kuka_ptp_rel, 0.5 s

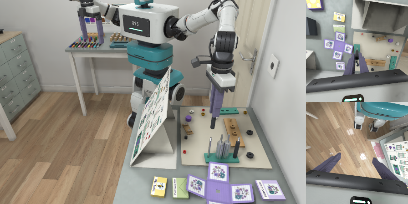R joints 128 34 -92 107 -54 99 -105, 354 -117 1167, 0 0 -100, 0 100 0, 128. L joints -26 123 -1 62 -49 81 -65, 408 635 1052, 0 0 -100, -65 -76 0, 14. Torso joints 379. Base. Camera 1054 912 1539, -63 -56 -55, -65 76 -3

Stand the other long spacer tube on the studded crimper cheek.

L: PTP_REL {A1 -1.04, A2 -1.42, A3 -0.45, A4 1.92, A5 -0.77, A6 -3.04, A7 0.71}
L: GRIP(9.0)
